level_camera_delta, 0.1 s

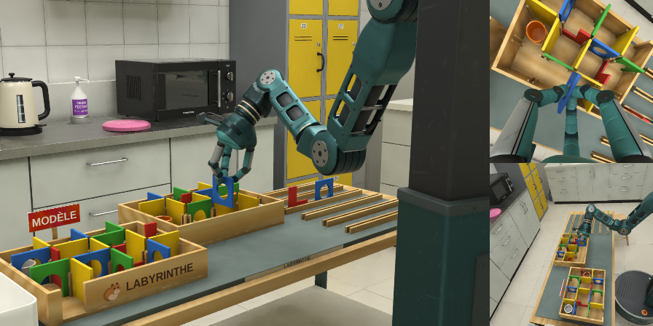R -47 339 1454, -25 95 20, 74 6 67, 3, tips 0 -13 152, 7 4 150, -7 4 150. Base. Camera 486, 0 20 98, 100 0 0

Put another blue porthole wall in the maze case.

R500518500499500500497t500520488i494487494m504487495 B500500500
